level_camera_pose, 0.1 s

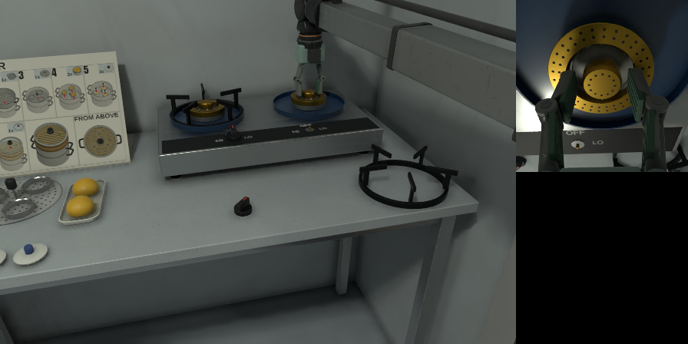R 137 400 1169, 1 100 -1, 98 -1 21, 49. Camera 531, -1 50 87, 100 3 0
R534600542501600499598499521049

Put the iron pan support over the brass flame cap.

R535593541501600499598499521084
